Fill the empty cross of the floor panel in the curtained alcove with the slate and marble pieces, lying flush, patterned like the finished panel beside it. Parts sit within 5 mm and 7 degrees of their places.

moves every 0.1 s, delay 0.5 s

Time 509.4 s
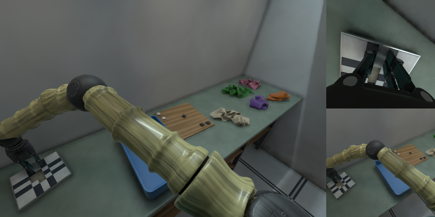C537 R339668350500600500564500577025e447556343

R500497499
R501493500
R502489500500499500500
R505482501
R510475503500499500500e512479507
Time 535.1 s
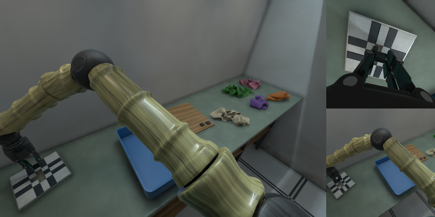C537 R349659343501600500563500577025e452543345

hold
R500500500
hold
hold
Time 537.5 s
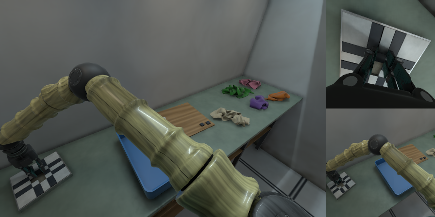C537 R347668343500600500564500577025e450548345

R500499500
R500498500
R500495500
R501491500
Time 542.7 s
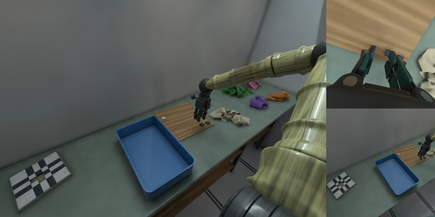C537 R567655430499600499585501553035e627529350

R498503499500501500500
R499500499
R499499499
hold
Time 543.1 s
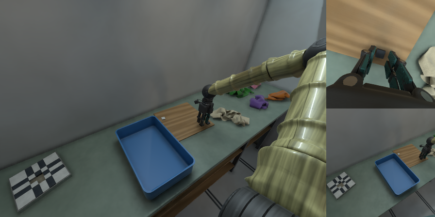C537 R572666432500600500585500552035e624532354

hold
hold
hold
hold
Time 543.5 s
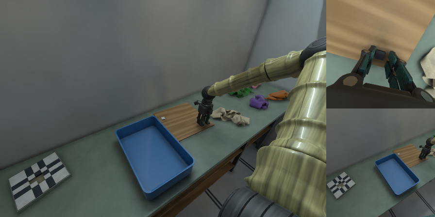C537 R572667431500600500586500551035e623532354

R500501499
hold
hold
hold
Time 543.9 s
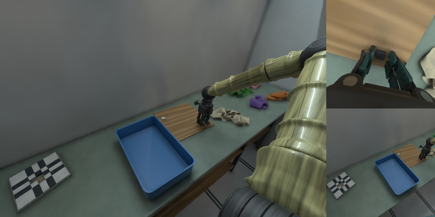C537 R572667432500600500586500551035e624532355

R500503501
R499505500500499500500
R498506499e501506502
R499505499e501506502
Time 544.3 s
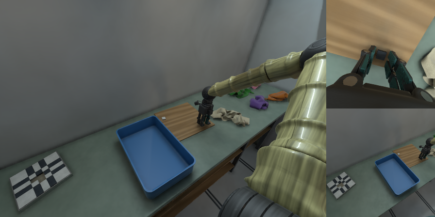C537 R573667432500600500586500552035e625533355

R499503499e501504501
R499501499
hold
hold
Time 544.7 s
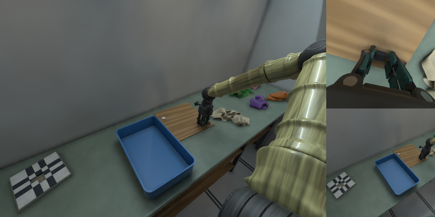C537 R573669432500600500585500552035e625534356

hold
R499499499500500500485
R499500499
hold
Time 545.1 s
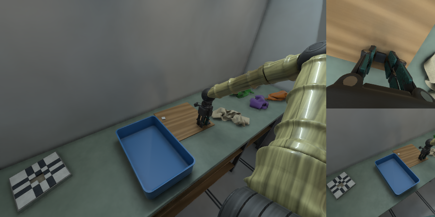C537 R572671432500600500585500552035e624535356

hold
hold
R499500500500500500494
hold
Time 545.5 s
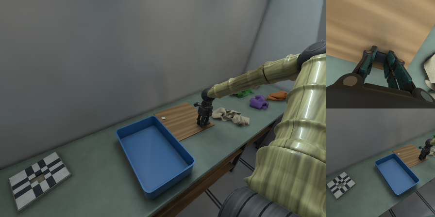C537 R572671432500600500585500552025e624535356

hold
hold
R500494499
R500486499
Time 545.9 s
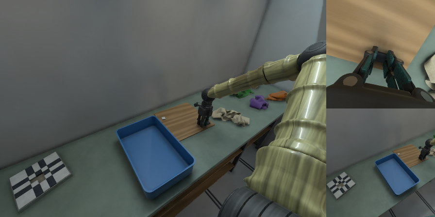C537 R573671432500600500585500552025e625535356

R496476498e501486492
R491468495500499499500e500482491
R478462490500498499500e495477491
R466461484500498500500e490475493
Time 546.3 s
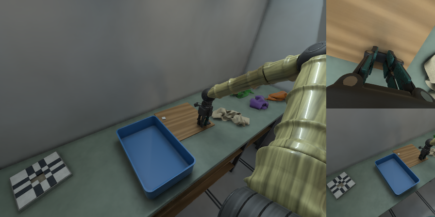C537 R573670432500600499585501552025e625535356

R457467479500498500500e487477497
R452473477500498500500e485482501
R449480476500498500500e482487505
R448485476500498500500e481490507
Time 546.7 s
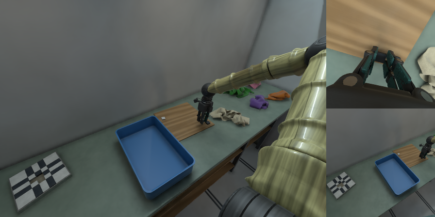C537 R567658430500600500585500553025e622526351

R449488477499498500500e480492509
R449491478499498501500e478492510
R451495479500498501500e475492511
R453497479500498501500e472491511
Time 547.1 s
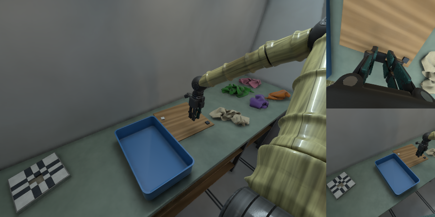C537 R547646420500600500583499556025e612515350

R454499480499498502500e468491510
R451498479499498502500e465491510
R448496477500498501500e462490510
R447497475500498500500e459490510
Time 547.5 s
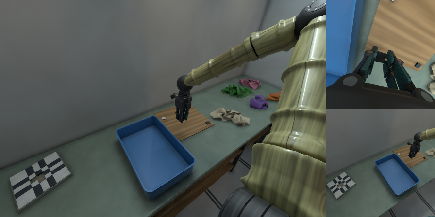C537 R528641412501600501581498558025e604508357

R447499476500498501500e457492509
R449500478500498501500e457494507
R450500478499498501500
R449500477499498501500
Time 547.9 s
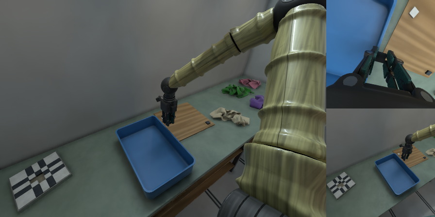C537 R506640402501600500579499561025e586503360

R448499477500498501500e454496504
R449499477500498501500e456498503
R449500478500498501500e455499501
R449500478500498501500e455501500
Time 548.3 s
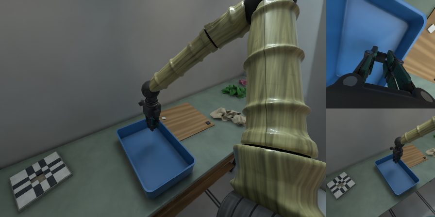C537 R487640393501600500578499563025e571500363

R448500477500498501500e456502498
R449499477500498501500e456502497
R450500477500498500500e456503496
R449499478500498501500e457504495
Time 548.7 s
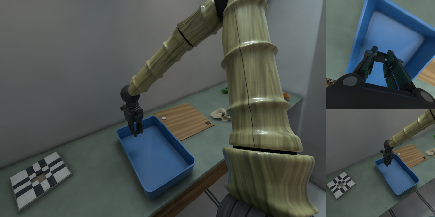C537 R465640383501600500576499565025e551498364

R449500477499498501500e458506493
R449500478500498501500e458507492
R450501477500498500500e459509492
R450501477500498501500e459510491
